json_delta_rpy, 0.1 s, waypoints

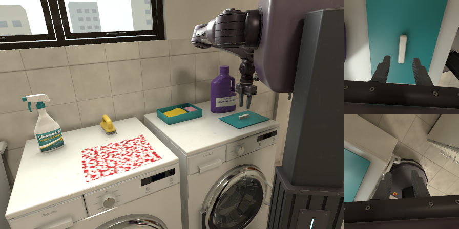R 470 -162 991, 0 1 -100, -33 -94 -1, 36. L 499 83 938, 0 0 -100, -82 -58 0, 41. Base. Camera -678 310 1335, 92 15 -35, 14 -99 -5

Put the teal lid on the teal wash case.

{"right": {"position": {"x": -0.3, "y": 1.1, "z": 0.5}, "rotation": {"roll": -0.1, "pitch": 0.0, "yaw": 0.0}}, "left": {"position": {"x": 2.0, "y": -2.8, "z": -0.3}, "rotation": {"roll": -1.0, "pitch": -0.6, "yaw": 0.0}, "grip": 0.37}, "base": {"forward": -0.1, "left": 0.0, "turn_left": 0.0}}
